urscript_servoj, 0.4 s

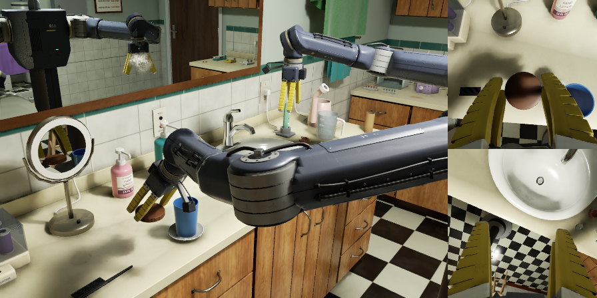R joints 84 41 -72 87 132 -131 83, 653 -295 269, 0 0 -100, 16 -99 0, 110. L joints 78 47 -91 85 -139 61 -150, 784 343 130, 58 -3 -81, -6 -100 0, 71. Camera 135 1041 668, 47 -80 -37, -86 -51 1
servoj([1.4672, 0.7212, -1.2554, 1.5249, 2.3083, -2.2812, 1.4458]) # right
rq_move(0) # right
servoj([1.3676, 0.8118, -1.5872, 1.4750, -2.4245, 1.0673, -2.6236]) # left
rq_move(91) # left

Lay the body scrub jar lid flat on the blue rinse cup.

servoj([1.4678, 0.7208, -1.2562, 1.5253, 2.3081, -2.2815, 1.4468]) # right
servoj([1.4116, 0.7952, -1.6016, 1.6968, -2.5886, 1.1738, -2.4654]) # left
rq_move(138) # left
